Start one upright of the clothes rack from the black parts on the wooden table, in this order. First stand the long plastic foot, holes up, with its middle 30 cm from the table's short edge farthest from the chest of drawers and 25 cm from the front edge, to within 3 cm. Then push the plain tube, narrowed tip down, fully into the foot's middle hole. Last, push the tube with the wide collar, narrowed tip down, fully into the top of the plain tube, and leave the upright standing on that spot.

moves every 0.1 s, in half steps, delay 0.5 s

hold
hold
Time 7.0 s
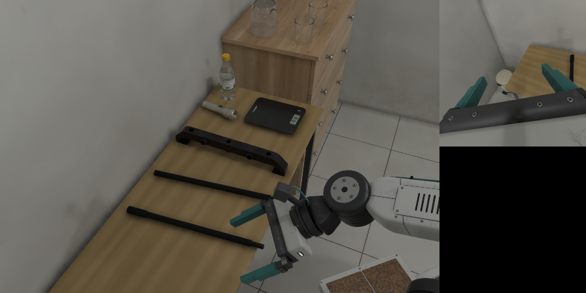C545 R499667346414550489486498599110

R500500502
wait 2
R498500500
R491504505500500498500
R483508510499498496500
R470514520499496492500
R462518531501498490500
R458524550500500488500
R460526566498502486500
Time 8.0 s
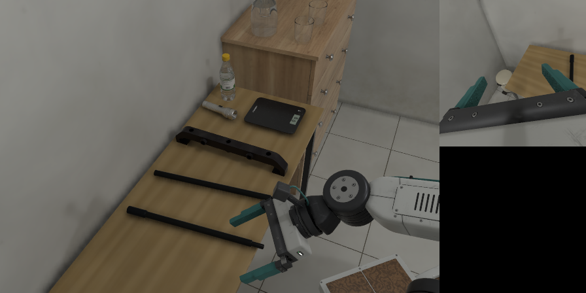C545 R498667346414550489486498599110

R468528585500506486500
R482528595500510488500
R493528602501512490500
R501530605501514490500
R509530606501514490500
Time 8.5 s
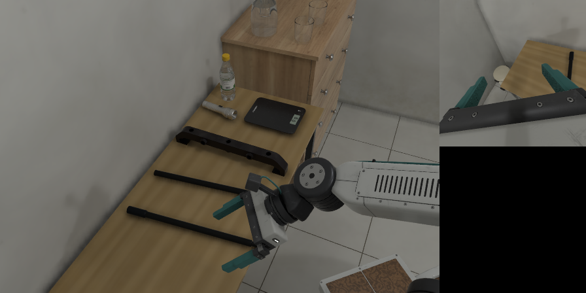C545 R488673358420559488485500599110

R515532603501514490500
R521534602501514490500
R525534602499512490500
R527534599499512490500
R527536599499512490500
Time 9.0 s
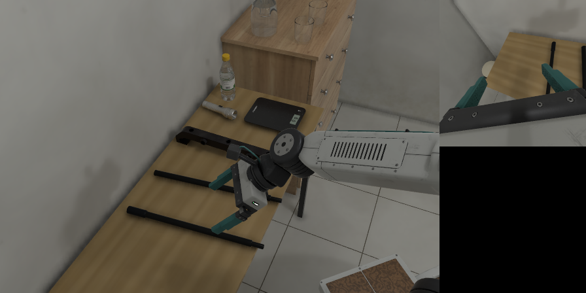C545 R486681386426567496496501600110

R523534598498512488500
R516534597497512488500
R504532598497512488500
R497532601497512488500
R491532600497510488500
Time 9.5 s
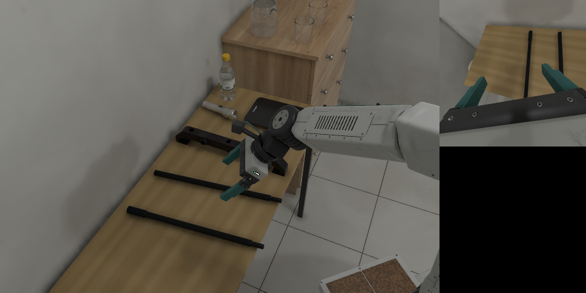C545 R492690411432573502506503600110

R489534600496510486500
R491538600498512486500
R494540599498512486500
R498544597498512486500
R500550595498514488500
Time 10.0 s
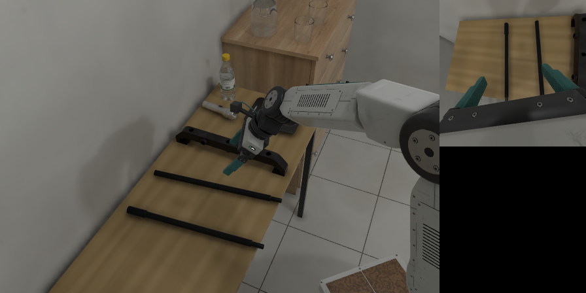C545 R494700442442581506518506598110

R504552592500514488500
R508554594500514486500
R509556590500514488500
R513556583500514488500
R513548569501512490500
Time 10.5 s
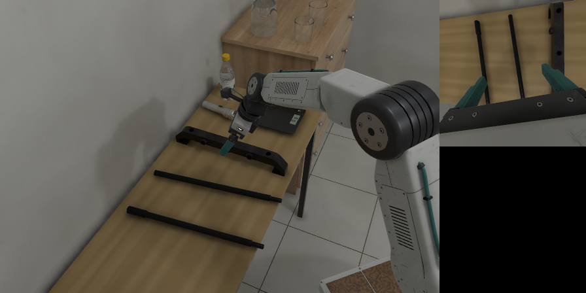C545 R493713469454588509530506595110

R511538555501510492500
R507526537503506494500
R505518522501504496500
R503506510
hold
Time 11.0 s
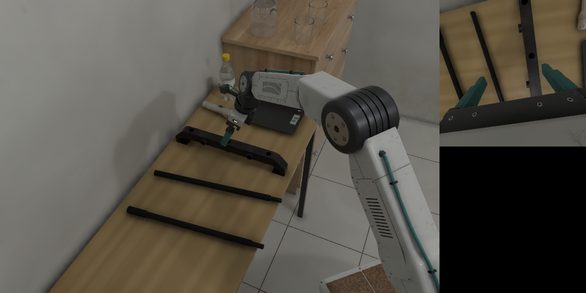C545 R496728493466593513542502591110

hold
hold
R497512504500500500495
R495530511500500500472
R492554519
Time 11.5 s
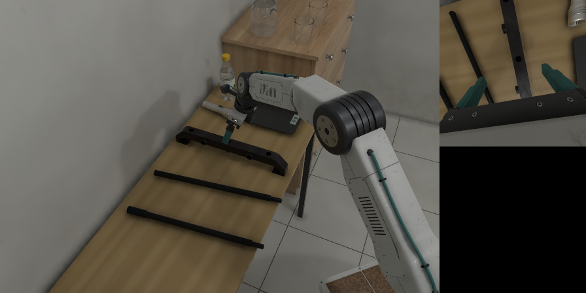C545 R497732499470594515545500589110

R489568524502500500473
R485574524
R484566520
R486558516
R487546510
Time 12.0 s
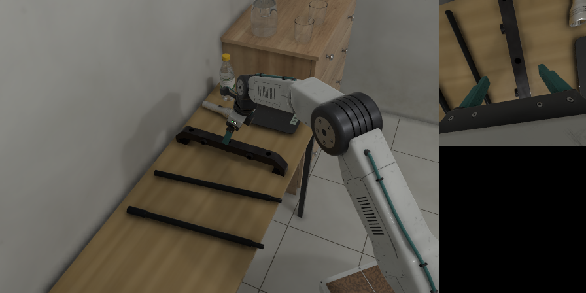C545 R496738501470594515545500589082

R490532503
R492518503
R496508502
hold
hold
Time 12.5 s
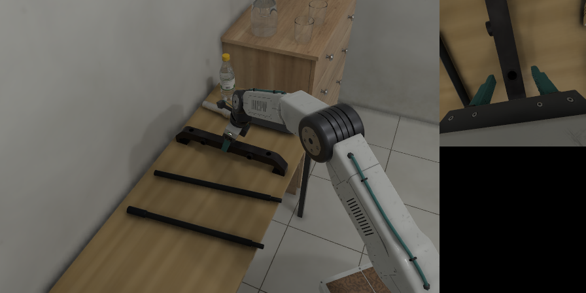C545 R492755506470594515545500589071

R502500500500500500460
R502500500500500500460
R500498500500500500460
hold
R500500500500500500460
R500500498500500500490
R500500498500500500490
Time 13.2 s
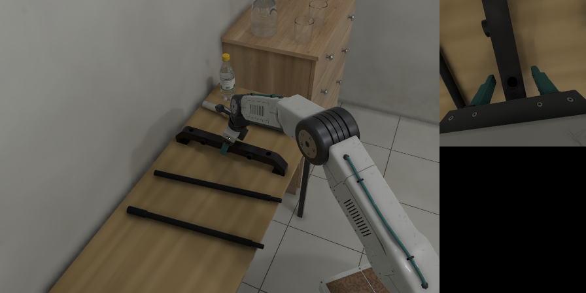C545 R491758506470594516545499589071

R500500500498500500490
hold
R500500500500500500500
hold
hold
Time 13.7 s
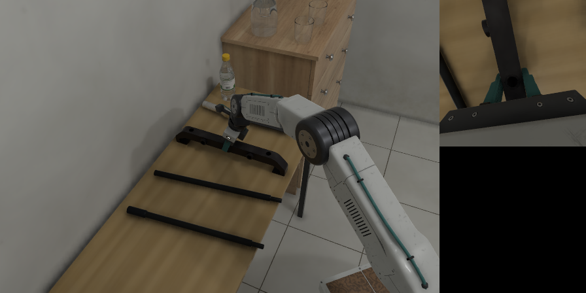C545 R491758506470594516545499589036

hold
hold
hold
R502488500
R500474498
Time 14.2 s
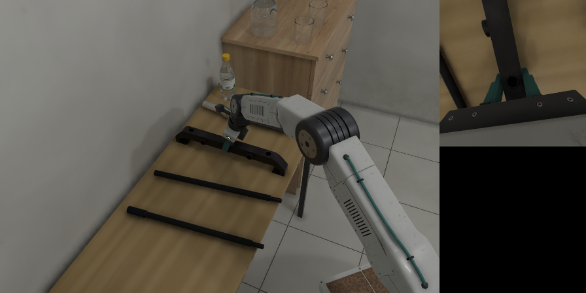C545 R491758506470594515545500589036

R497456492
R492448481
R481450462
R471462443500498500500
R462478426500496500500
R459492413
R456498407500496500500
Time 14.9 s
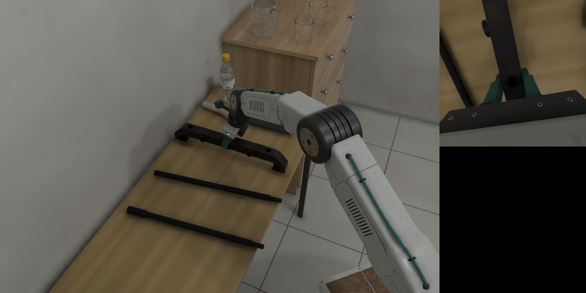C545 R490750504470594515545500589036

R456498407
R454498407498496500500
R454498407498496500500
R456498407500496500500
R456496407500496500500
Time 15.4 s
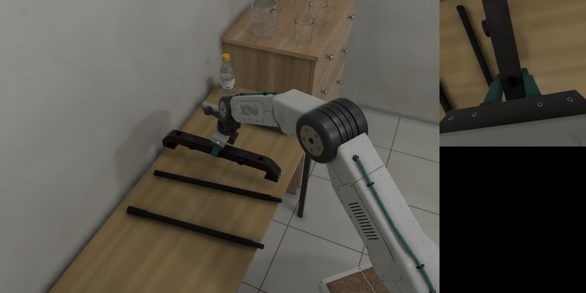C545 R481745486470594515543500590036

R456498407500496500500
R456498407500496500500
R454498407
R454498407498496500500
R456498407
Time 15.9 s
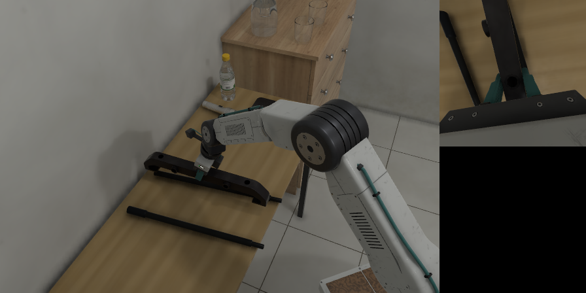C545 R467745457469594514540500592036

R456498409500496500500
R456500407500496500500
R456500409500496500500
R462508422
R470520439498498500500
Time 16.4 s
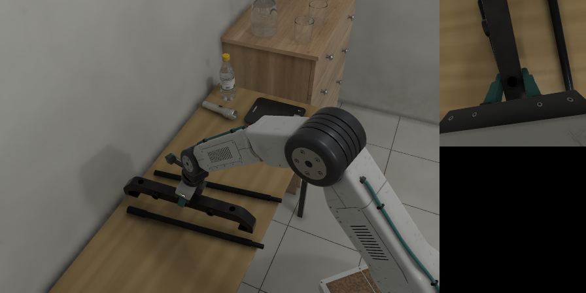C545 R455745434468594513537500593036

R481530460
R491534477500498500500
R497528490
R500518498
R500506502
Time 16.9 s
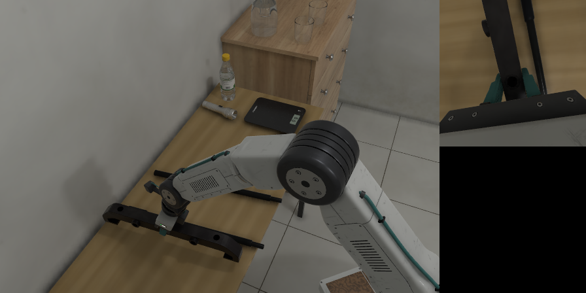C545 R443748409468594512535500594036

hold
R500498500
hold
R502500500
R502506500
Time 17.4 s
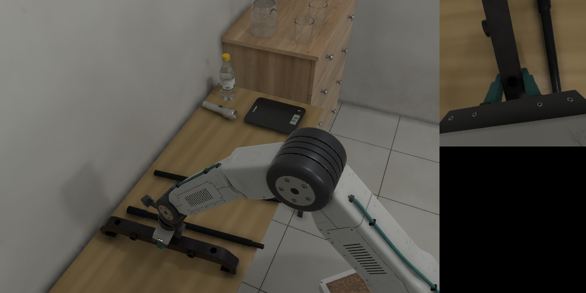C545 R442754406468594512534500594036

R500512500
R500516500
R500516500
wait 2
R500502500500500500532
hold
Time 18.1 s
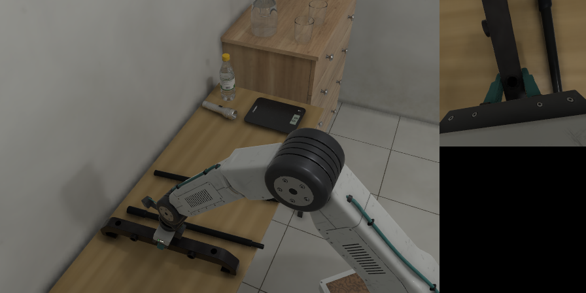C545 R442757406468594512534500594036

hold
hold
hold
hold
R502498500
R504488498
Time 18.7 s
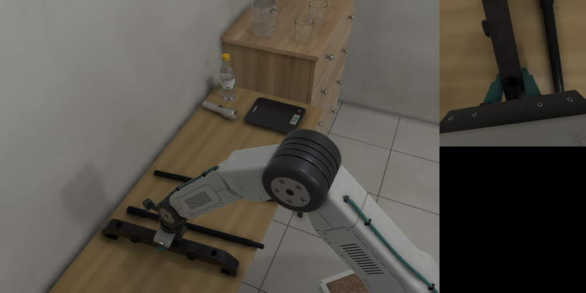C545 R442758406468594512534500594060

R508476497
R516458496
R522446499
R525438505
R525442509
R521456509
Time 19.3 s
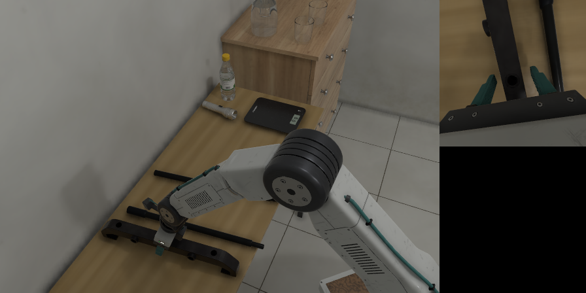C545 R442757406468594512534500594068

R513474506
R506488503
R502496502
hold
hold
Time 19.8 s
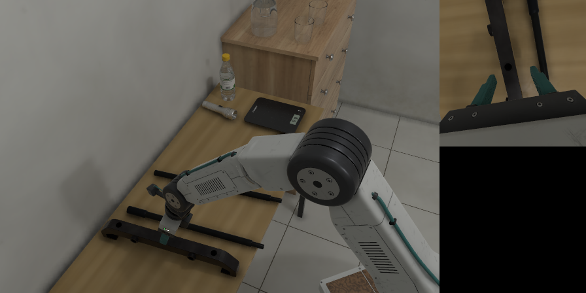C545 R449741407468594512534500594068

R507500509
R519500520
R535498536
R549496552500498500497
R563498567500498498500
R570498576
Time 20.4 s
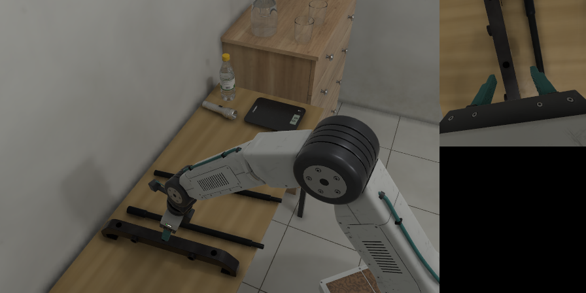C545 R450740408468594512534500594068

R572498578500500498500
R574498577
R572498578500498498500
R573496579500498498497
R572498578
